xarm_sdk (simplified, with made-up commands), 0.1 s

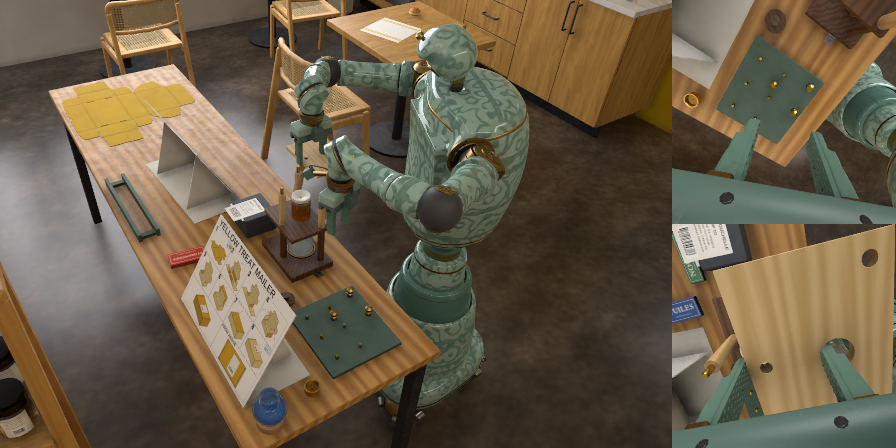R 437 -54 345, 0 -1 -100, -90 -44 1, 66. L 399 246 339, 0 1 -100, -70 -71 0, 48. Base. Camera 599 1345 1292, -13 -75 -65, -99 14 4
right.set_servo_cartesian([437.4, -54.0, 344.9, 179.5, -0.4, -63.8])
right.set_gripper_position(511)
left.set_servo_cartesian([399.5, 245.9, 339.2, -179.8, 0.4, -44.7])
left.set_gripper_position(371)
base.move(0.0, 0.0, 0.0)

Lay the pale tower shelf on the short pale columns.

right.set_servo_cartesian([439.5, -25.7, 332.4, 180.0, 0.0, -64.7])
right.set_gripper_position(464)
left.set_servo_cartesian([399.2, 245.6, 339.4, -179.9, 0.4, -44.7])
base.move(0.1, 0.3, 0.0)
